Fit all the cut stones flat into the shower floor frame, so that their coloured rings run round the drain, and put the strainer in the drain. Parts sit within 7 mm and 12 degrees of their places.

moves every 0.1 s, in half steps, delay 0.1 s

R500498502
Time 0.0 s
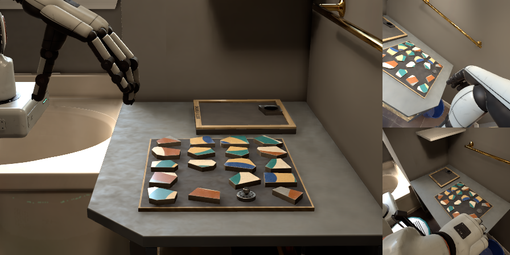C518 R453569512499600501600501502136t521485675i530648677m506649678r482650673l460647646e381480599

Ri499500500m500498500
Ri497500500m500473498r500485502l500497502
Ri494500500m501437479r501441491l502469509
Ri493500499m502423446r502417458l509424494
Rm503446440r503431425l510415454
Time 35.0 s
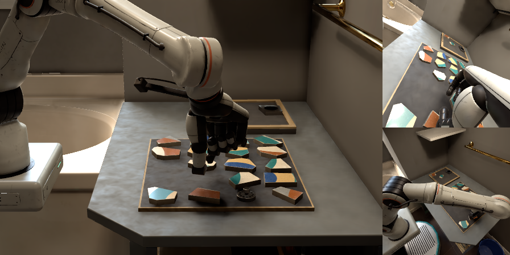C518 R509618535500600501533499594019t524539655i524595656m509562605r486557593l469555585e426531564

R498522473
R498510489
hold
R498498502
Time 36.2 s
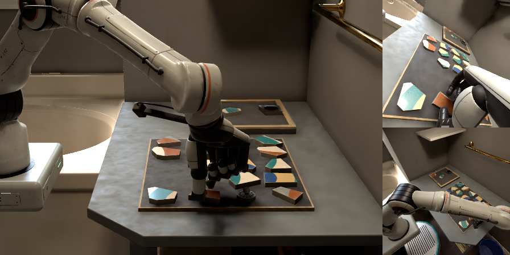C518 R509628529500600500534500594019t524539655i524595656m509562605r486557593l469555585e428534561

R498500502
hold
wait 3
R497498504
hold
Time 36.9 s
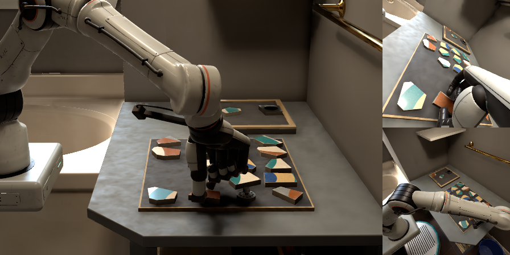C518 R509628529500600500534500594019t524539655i524595656m509562605r486557593l469555585e428534562

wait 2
Rt500505500i500495500
hold
Rt500500499i500495500
Rt500501499i500498499
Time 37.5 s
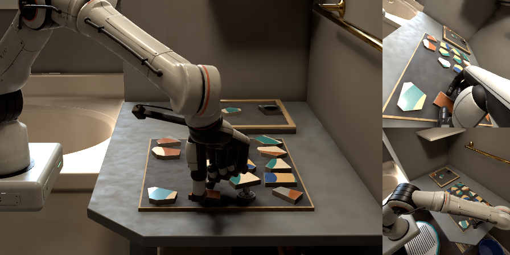C518 R509628530500600500534500594015t524541655i524593657m509562605r486557593l469555585e428534562

Rt501507497i501493497m500500496r500500497l501501497
Rt502513495i502489495m500499495r500500496l501501496
Rt502514495i502488495r500500496
Rt502515494i503487494m500500495r500500496l501501496
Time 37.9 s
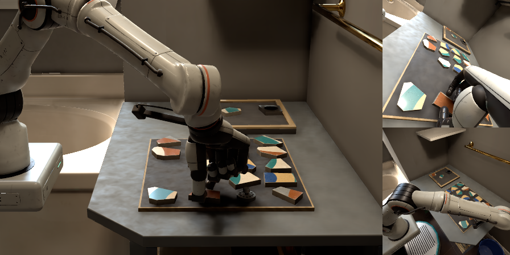C518 R509628530500600500534500594015t524540655i524592657m509561601r486557590l470556581e428534562

Ri502487494m500500495r500500496
Rr500501496l501501497
Rt501515495m500500496r500501496l500501497
R498492502m500500496r499501496l500501497
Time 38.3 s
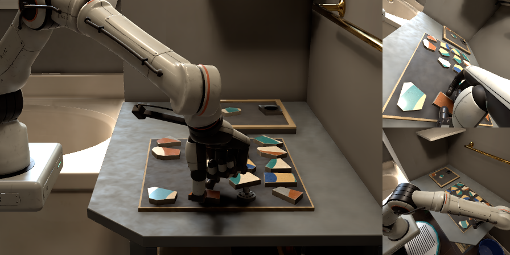C518 R509628530500600500534500594015t524540655i524592657m509561596r486558586l470557577e428534562

R498478502
R498462512500502500500m500501497r499501497l500501497
R499452528500506500500
R501454557500514500500
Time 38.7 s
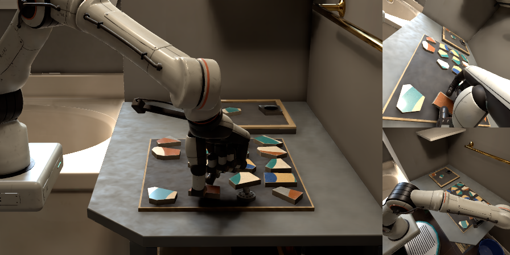C518 R509623531500600500535500594015t524540655i524592657m509562591r486559581l469559574e426531564

R500466587500520500500m500502498r500502498l500500499
R500480611500526500500
R501490630500532500500
R500496638500534500500
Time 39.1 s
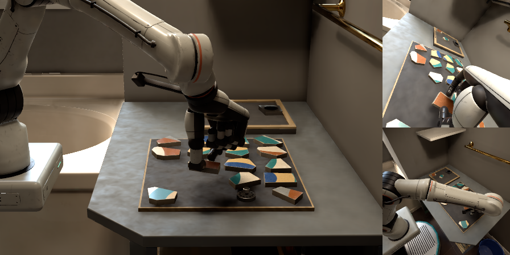C518 R510617551499600499550501586016t524540655i524592657m509564589r486560579l469559572e416519579

R499496640500534498500
R500496638501534496500
R500496638501534496500
R500496636500532498500
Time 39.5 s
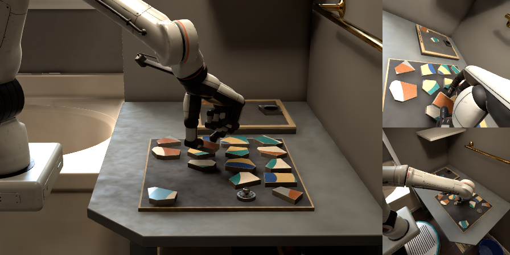C518 R510617581498600499571502571016t524540655i524592657m509564589r486560579l469559572e403511594

R502496636500532498500
R501498632503532496500
R500498622503530496500
R500496613501528496500
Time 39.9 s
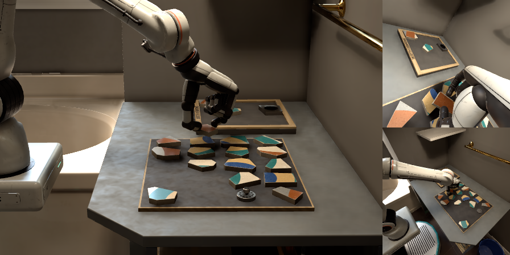C518 R511618609497600499586503551016t524540655i524592657m509564589r486560579l469559572e392509602

R502496600501524496500
R501496591503522496500
R503496584502520498500
R501496581500518498500
